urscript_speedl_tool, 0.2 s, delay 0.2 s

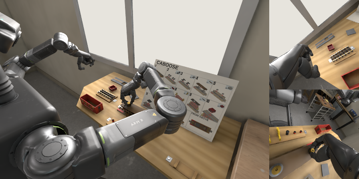R -51 511 617, 1 100 0, -100 1 3, 9, tips 14 34 124, 24 59 126, 6 57 125, -10 40 61, -21 40 55. L -320 389 826, 0 100 0, -65 0 -76, 23, tips 17 -20 106, 17 -74 107, 6 -44 74, -10 -40 66, -21 -39 59. Base. Camera 586, -2 56 82, 100 3 0

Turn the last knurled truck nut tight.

speedl(in_tool([0.001, 0.002, -0.001, -0.03, 0.01, 1.63]), a=5) # right
rq_move(255) # right
set_thumb([0.005, 0.006, 0.000]) # right
set_index([0.000, 0.000, 0.000]) # right
set_middle([0.001, -0.005, -0.001]) # right
set_ring([0.000, 0.005, -0.008]) # right
set_little([-0.001, 0.001, -0.007]) # right
speedl(in_tool([0.000, 0.000, 0.000, 0.00, 0.00, 0.00]), a=5) # left
rq_move(192) # left
set_thumb([0.000, 0.000, 0.000]) # left
set_index([0.000, 0.000, 0.000]) # left
set_middle([0.000, 0.000, 0.000]) # left
set_ring([0.000, 0.000, 0.000]) # left
set_little([0.000, 0.000, 0.000]) # left
set_base([0.000, 0.000, 0.00])
